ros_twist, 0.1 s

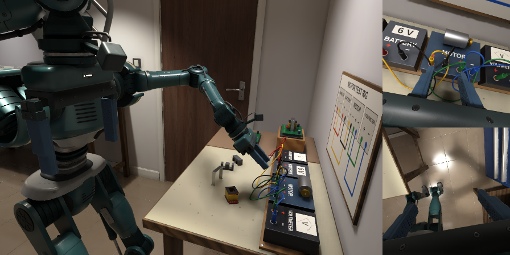R 374 -314 357, 0 0 -100, 0 -100 0, 110. L 617 209 130, 71 0 -70, 0 -100 0, 44. Base. Camera 639 -561 500, -34 88 -32, 93 36 1

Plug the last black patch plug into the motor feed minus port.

right_twist: {linear: {x: 0.000, y: 0.000, z: 0.000}, angular: {x: 0.00, y: 0.00, z: 0.00}}
right_gripper: {position: 0.110}
left_twist: {linear: {x: -0.072, y: 0.004, z: 0.160}, angular: {x: 0.00, y: 0.00, z: 0.00}}
left_gripper: {position: 0.060}
cmd_vel: {linear: {x: 0.000, y: 0.000}, angular: {z: 0.00}}
